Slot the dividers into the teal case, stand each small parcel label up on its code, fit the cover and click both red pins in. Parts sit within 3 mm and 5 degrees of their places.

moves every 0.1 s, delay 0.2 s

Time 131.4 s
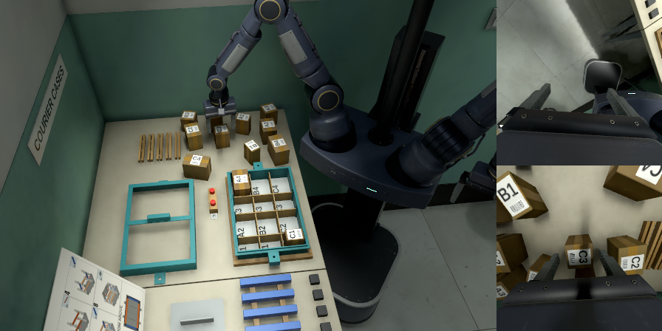C547 R471765538500600500403500478078e512640535 L639707403500600500416500555110e682635467

R501501500
hold
R500500500500500500473
hold
hold
hold
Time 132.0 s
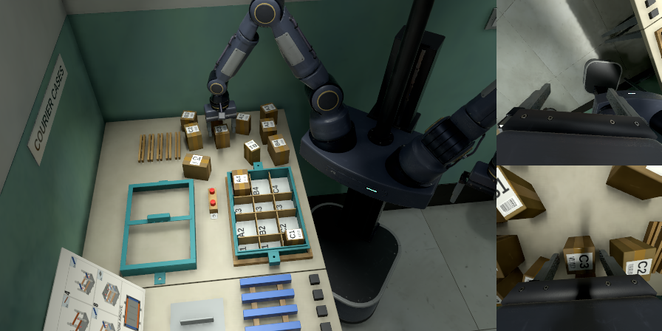C547 R471768538500600500403500478078e510641535 L639707403500600500416500555110e682635467

hold
R501499501500500500496
hold
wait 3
R501490500
R501479499
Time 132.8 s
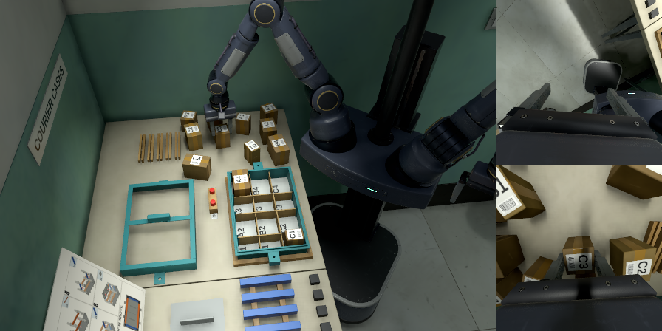C547 R471768538500600500403500478053e510641535 L639707403500600500416500555110e682635467

R503463496
R508451490
R518452475
R528462461500501500500
R535480453500502499500
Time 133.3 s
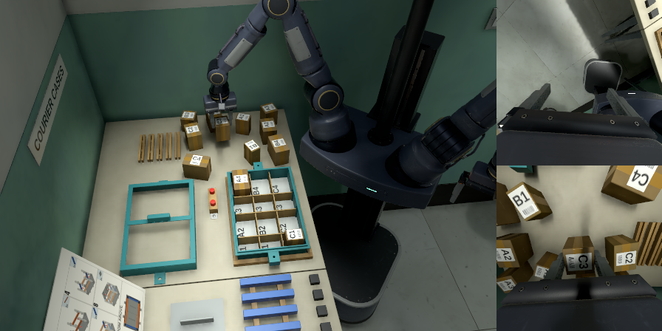C547 R473751535500600500402500478053e528632538 L639707403500600500416500555110e682635467

R538492448500502499500
R538499446500503500500
R538500446499503500500
R540500445499503500500
R539499446499503499500
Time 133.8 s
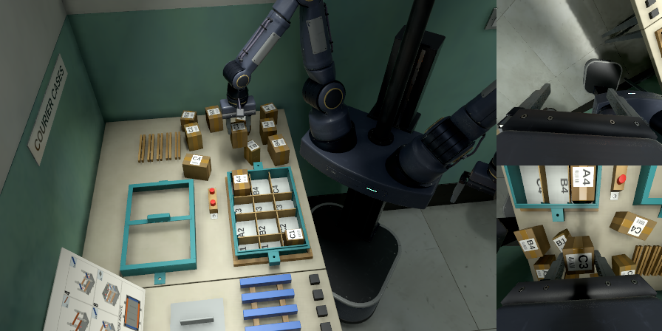C547 R492743508500600501402500481053e537630542 L639707403500600500416500555110e682635467

R539499445499503499500
R539500444500503499500
R539500445500503499500
R538501446
R534506453499502499500
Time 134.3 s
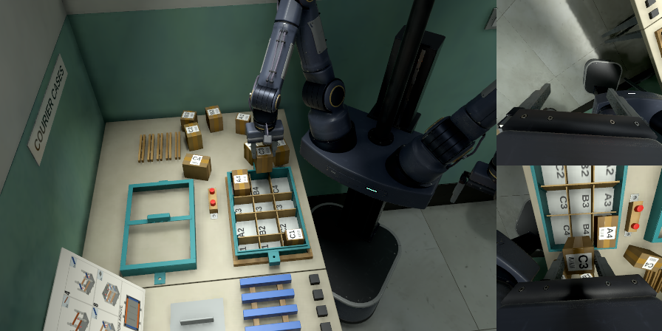C547 R513743479500600501401500486053e527632532 L639707403500600500416500555110e682635467

R528512461
R517517476499501500500
R507517490
R502512499
hold
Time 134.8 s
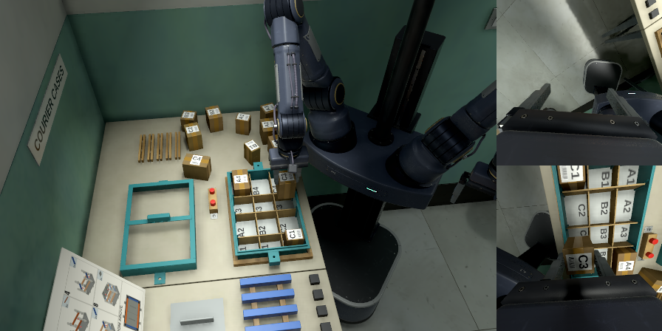C547 R527749459500600500401500489053e520635514 L639707403500600500416500555110e682635467

R500500501
hold
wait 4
R500499502
hold
hold
